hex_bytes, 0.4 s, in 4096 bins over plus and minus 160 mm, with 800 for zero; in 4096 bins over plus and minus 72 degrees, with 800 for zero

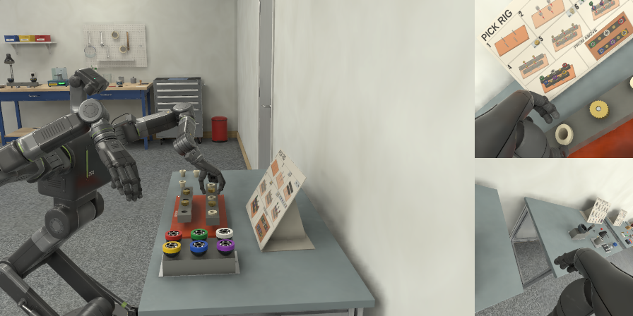R -304 386 1103, 0 100 0, 72 0 -70, 96, tips 15 -12 123, 21 106 124, 4 106 125, -13 107 122, -28 104 102. L -111 597 1685, -1 100 0, -100 -1 -9, 42, tips 15 -18 124, 23 -75 125, 6 -76 125, -10 -40 65, -22 -40 58. Base. Camera 706, 0 26 97, 100 1 0

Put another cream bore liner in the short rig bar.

8008008008008008000008008008008008008008008008008008008008008008008027FA72E80080080090180080080080080080080080080080080080080781581D800800800
